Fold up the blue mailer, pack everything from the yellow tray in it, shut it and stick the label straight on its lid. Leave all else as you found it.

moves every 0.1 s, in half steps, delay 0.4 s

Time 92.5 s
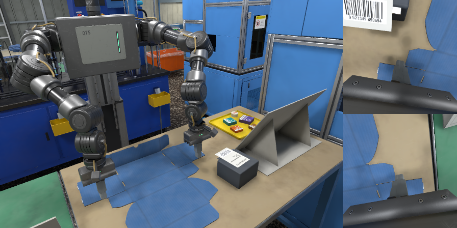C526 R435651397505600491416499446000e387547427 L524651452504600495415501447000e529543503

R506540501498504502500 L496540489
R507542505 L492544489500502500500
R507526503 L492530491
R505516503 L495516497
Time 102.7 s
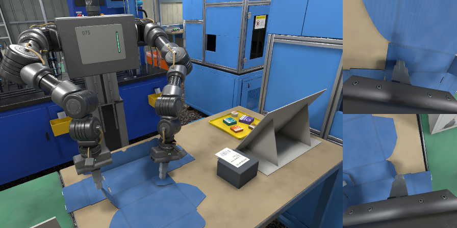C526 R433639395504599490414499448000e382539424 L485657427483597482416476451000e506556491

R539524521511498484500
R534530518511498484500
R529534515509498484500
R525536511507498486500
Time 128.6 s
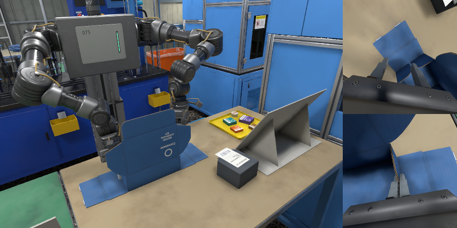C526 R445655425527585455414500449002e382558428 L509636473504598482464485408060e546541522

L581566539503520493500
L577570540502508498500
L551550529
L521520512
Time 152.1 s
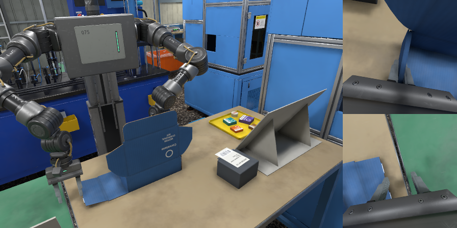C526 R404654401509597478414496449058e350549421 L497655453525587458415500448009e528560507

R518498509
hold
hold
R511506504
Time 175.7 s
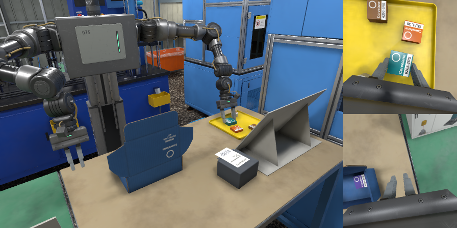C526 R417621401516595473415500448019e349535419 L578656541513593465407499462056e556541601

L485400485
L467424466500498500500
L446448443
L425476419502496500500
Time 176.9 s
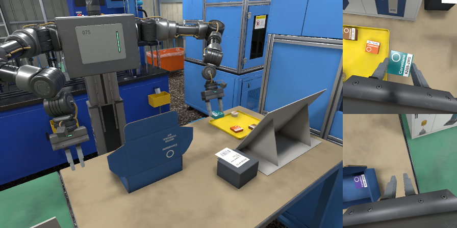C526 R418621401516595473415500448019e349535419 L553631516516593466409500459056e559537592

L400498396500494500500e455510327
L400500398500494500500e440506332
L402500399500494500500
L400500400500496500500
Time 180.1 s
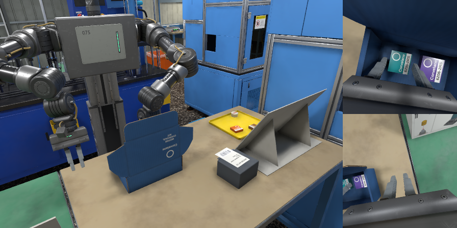C526 R418622401516595473415500448019e349536419 L483650443519593468415500448067e514558496

L596488575507502503500e591456566
L608500582507504505500
L611506586507504505500
L611506586507504503500e593506616
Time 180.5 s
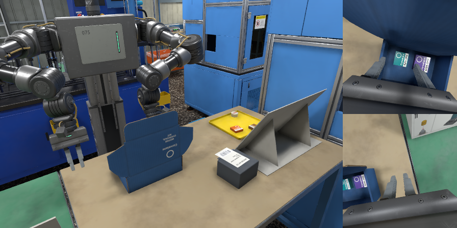C526 R417622401516595473415500448019e349535419 L487632447520593468415500448075e520544496

L611506586507504503500e586504626
L611506586507504503500e572496624
L611506584507504503500
L611506584507504503500
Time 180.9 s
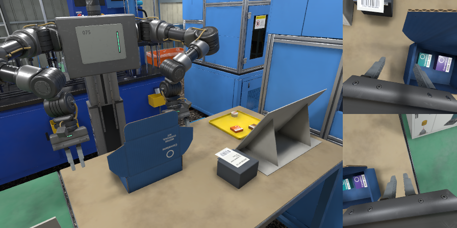C526 R418621401516595473415500448019e349535419 L508631463516595472413500450075e539538512

L611506584507504503500
L611506584505502503500
L609506584505502503500
L609506584507504503500
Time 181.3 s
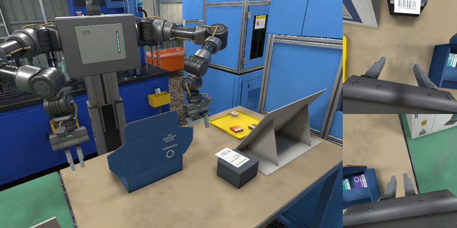C526 R418622401516595473415500448019e349535419 L530633480514596476412501453075e554538537

L611504586507504503500e507486586
L611506584507504503500
L608506580505504503500
L601514578505504503500
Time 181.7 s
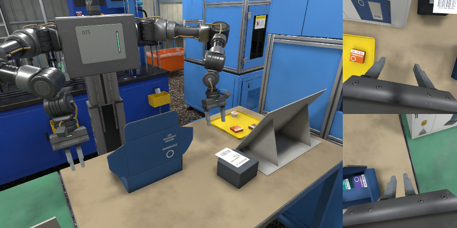C526 R418621401516595473415500448019e349535419 L553634497511597479411500455075e560537561

L573538557
L541560531502502502500
L514548509
L504520501
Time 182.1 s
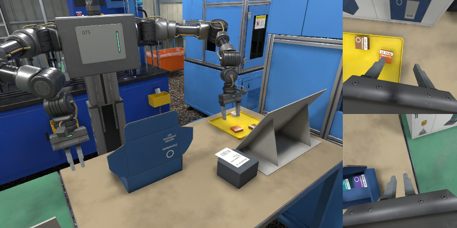C526 R418622401516595473415500448019e349535419 L575635514508598483409500458075e561535576

hold
hold
hold
hold
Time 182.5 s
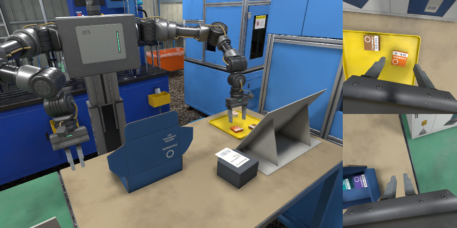C526 R418622401516595473415500448019e349535419 L583644520506599484409499459075e561539578

L500500498
L497500496
hold
hold
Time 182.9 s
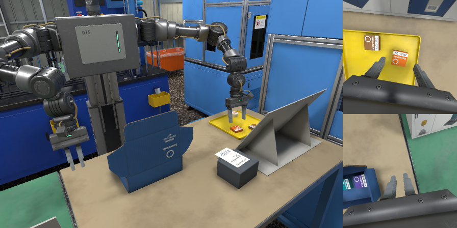C526 R417621401516595473415500448019e349535419 L583644520507598484409500459075e561539578

hold
hold
L500522502
L502544502
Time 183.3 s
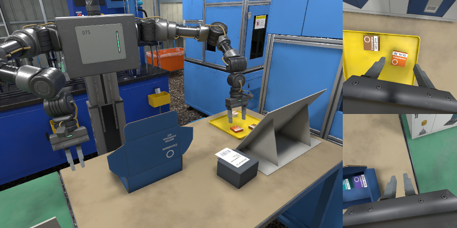C526 R418622401516595473415500448019e349535419 L582644520507598484409500459075e561539578

L502556502
L502550500500500498500
L500538500
L498524500500500498463
hold
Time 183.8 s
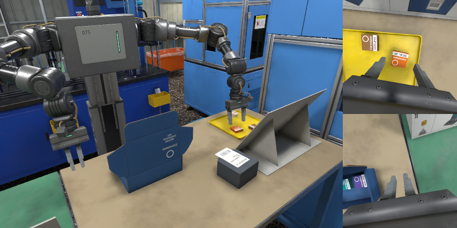C526 R418621401516595473415500448019e349535419 L582647520507599484409500459075e561541576

hold
L500500500
hold
hold
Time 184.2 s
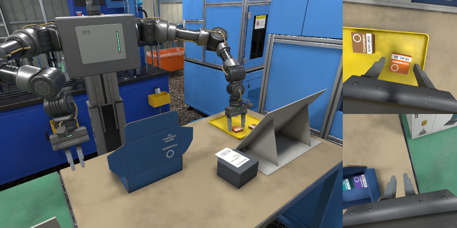C526 R418622401516595473415500448019e349535419 L583657520507598484409500459075e560545573

L500494500
L500456500e505472513
L500414498e507452527
L493392495e505442536
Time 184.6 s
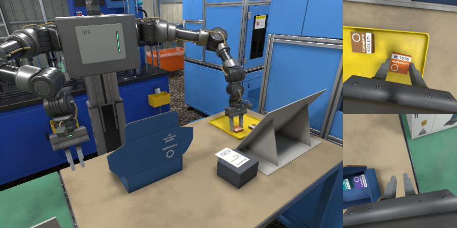C526 R418621401516595473415500448019e349535419 L583657520508598484409500459048e560546573

L480402490
L456424474502498502500
L430450457
L404476440500498502500
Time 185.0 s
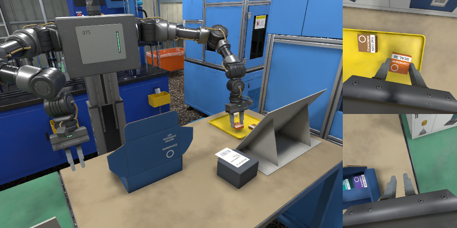C526 R418622401516595473415500448019e349536419 L583649520508598484409501459048e561541576

L388492429500496500500
L379500426
L377500425500498500500e492506400
L377502427500498502500e486502391
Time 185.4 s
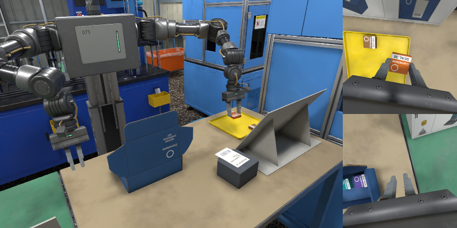C526 R418621401516595473415500448019e349535419 L575633515508598484409500458048e561534578

L377502427500496502500
L379502424500496500500
L377502425500496500500
L377502427
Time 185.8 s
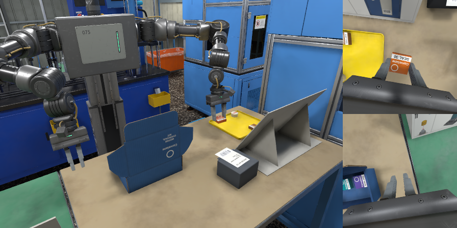C526 R418621401516595473415500448019e349535419 L552632501508598485410501456048e561535563

L377502427500498500500e435506370
L379502426500496500500
L377500425
L377500427500496500500
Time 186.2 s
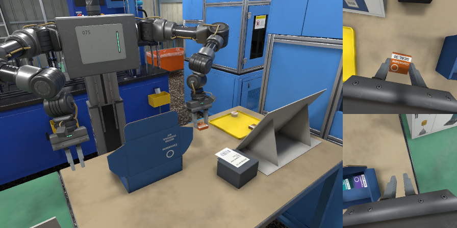C526 R418622401516595473415500448019e349535419 L527633486509598485411500453048e555537539

L377500427
L379502426498496500500e391502403
L377502425e380488408
L379500424498496500500e373488417
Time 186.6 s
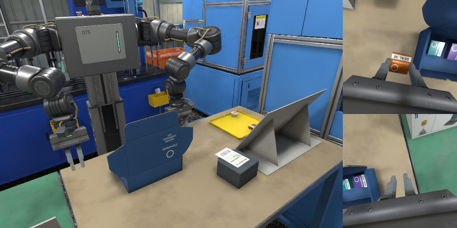C526 R418622401516595473415500448019e349535419 L503633471509599485413501451048e540539514

L379500426
L386506431500498500500
L398510439500498500500
L438510463
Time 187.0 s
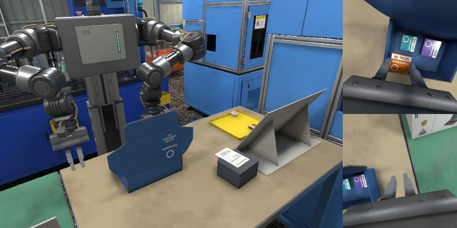C526 R418622401516595473415500448019e349535419 L478634456509598485414500449048e519539494

hold
L502500500
hold
hold
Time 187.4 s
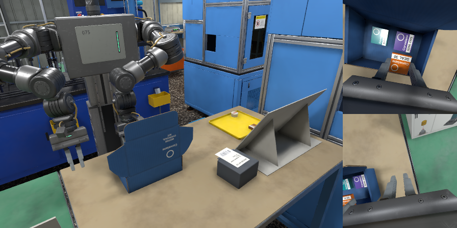C526 R417622401516595473415500448019e349535419 L455635442510599486415501448048e494541483

hold
L498534500
L499568504
L499592506
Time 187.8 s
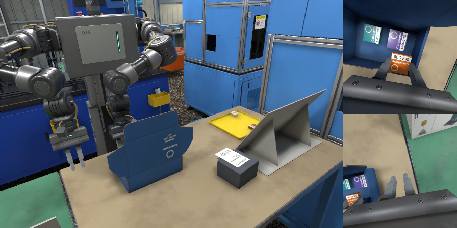C526 R418621401516595473415500448019e349535419 L452635441509598485415500447048e490542482

L499588506
L497568505
L497544505
L498522502
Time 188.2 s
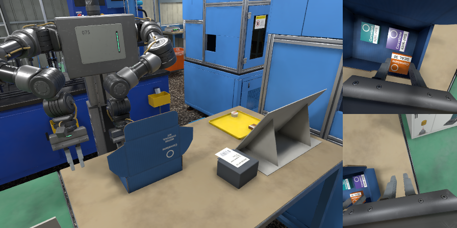C526 R417622401516595473415500448019e349535419 L452642441510599486415501448048e489546482

L500512502500500500511
hold
hold
hold
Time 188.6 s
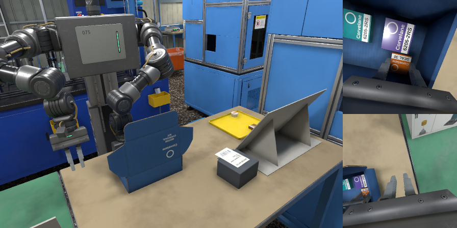C526 R418622401516595473415500448019e349535419 L452656442510598486415501448048e486556484

L500492498
L501452496
L505406495e524428487
L509380494e530412488
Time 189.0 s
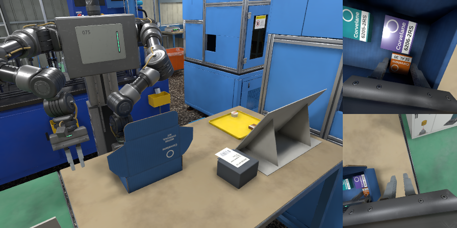C526 R418621401516595473415500448019e349535419 L452657442510598485415501448059e485557484

L516384499500500500508
L549418519
L588460544
L618490562
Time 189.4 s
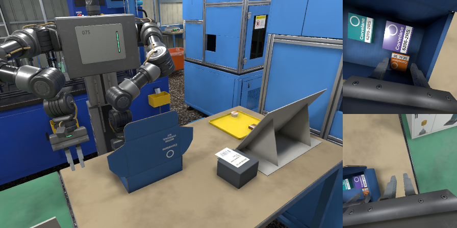C526 R418622401516595473415500448019e349535419 L452649441509598485415500448059e488551483

L628500568500498502500
L630504570
L626504571e611490578
L626504569e602486584
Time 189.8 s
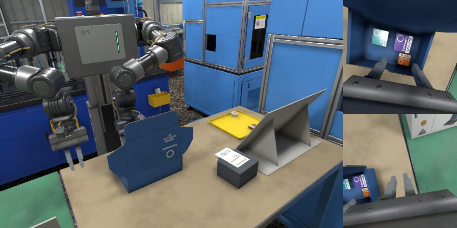C526 R417622401517595473415500448019e349536419 L461632444510598485415500448067e500539485

L626502569
L626504569502498500500
L628504570
L628504570
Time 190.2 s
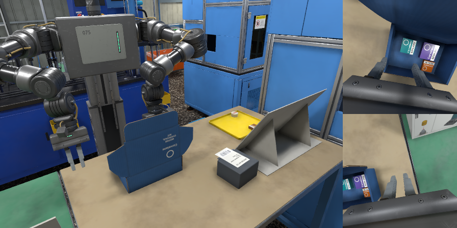C526 R418621401516595473415500448019e349535419 L486632458509598485415499447067e525537499

L628502568
L628502568e555490613
L624504567e544488607
L626504569e535492605
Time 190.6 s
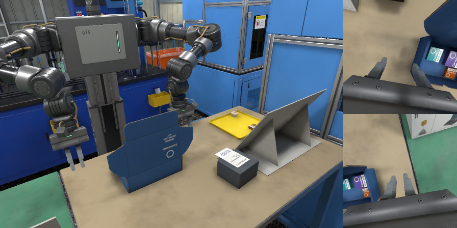C526 R418622401516595473415500448019e349535419 L512633472509599486416500446067e544536519

L626504569e529494604
L628502568e521492594
L626502569500498498500
L626504569
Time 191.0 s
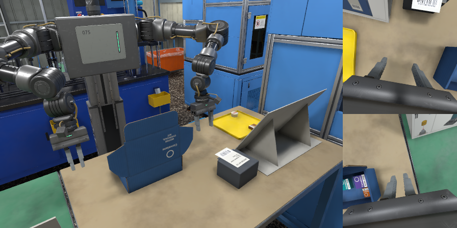C526 R418621401516595473415500448019e349535419 L538633485509599486416500446067e556534542

L626504569
L626502569
L626502569500498500500
L626504569
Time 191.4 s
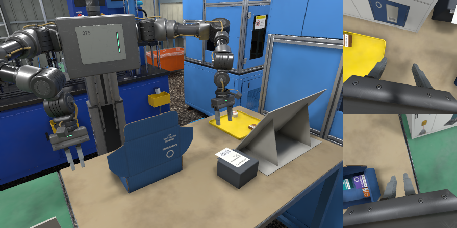C526 R418621401516595473415500448019e349536419 L560634497509599486416500446067e561533561

L616512562e499512494
L585536546e498524478
L548558525e494534469
L518550509e495534476
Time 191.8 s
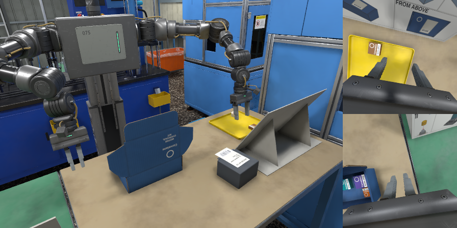C526 R418621401516595473415500448019e349536419 L589635513509599486416500445067e561534571

L504522499e498516490
hold
hold
hold
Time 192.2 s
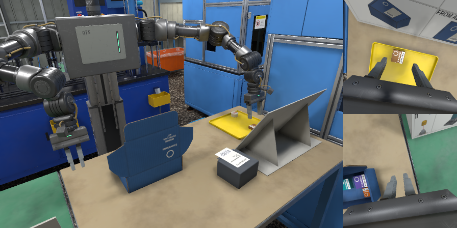C526 R418621401516595473415500448019e349535419 L607641523509599486416500445067e561538567

hold
L500524498
L502544498500502500500
L500556498
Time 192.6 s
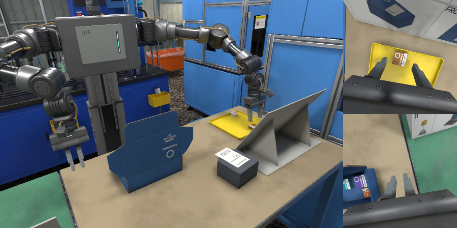C526 R418622401516595473415500448019e349536419 L608644523510599486416500445067e561540566

L500550498
L500538500
L500524502498500500464
L500510500
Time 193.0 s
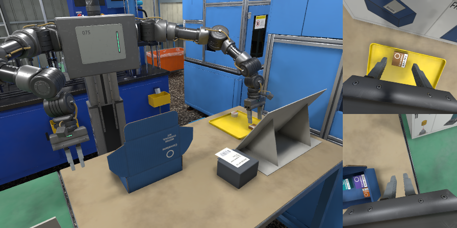C526 R418621401516595473415500448019e349536419 L608648523509599486416500445067e560543564

hold
hold
hold
hold
